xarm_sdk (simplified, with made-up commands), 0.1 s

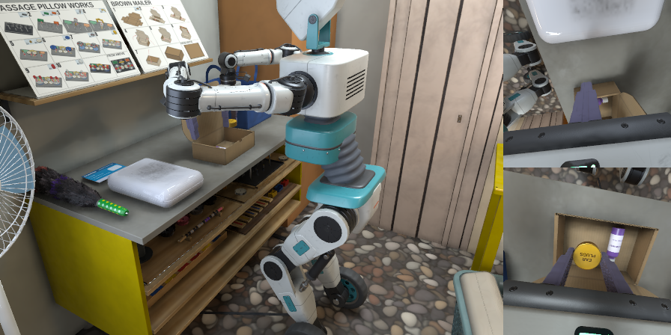R 484 -56 127, 0 0 -100, -6 100 0, 54. L 441 218 160, 10 -31 -95, 99 8 8, 0. Base. Camera -456 1198 624, 50 -76 -42, -84 -55 -2
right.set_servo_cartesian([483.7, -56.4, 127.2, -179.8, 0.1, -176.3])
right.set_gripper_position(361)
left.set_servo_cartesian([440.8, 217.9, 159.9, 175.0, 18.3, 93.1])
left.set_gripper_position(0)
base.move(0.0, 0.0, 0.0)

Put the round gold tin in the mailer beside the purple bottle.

right.set_servo_cartesian([483.7, -56.5, 123.2, -180.1, 0.0, -176.2])
right.set_gripper_position(322)
left.set_servo_cartesian([441.1, 218.1, 159.7, 175.0, 18.3, 93.1])
base.move(0.0, 0.1, 0.0)
